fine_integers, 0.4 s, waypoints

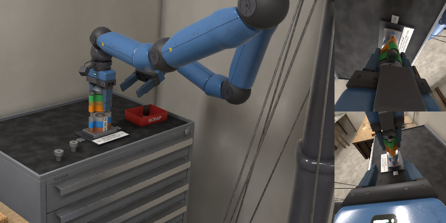R 510 -270 139, 47 78 -42, 86 -51 0, 72. L 587 -160 112, 0 1 -100, -87 50 0, 55. Base. Camera 46 1407 705, 18 -92 -35, -97 -22 6
51044,-26957,13943,-19795,-11257,-12678,7231,58684,-15950,11204,-15699,27156,67,5477,0,0,0

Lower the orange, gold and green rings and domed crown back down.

51031,-26977,13938,-19785,-11258,-12689,7231,58710,-15961,11754,-15180,27445,62,4492,-5,8,1
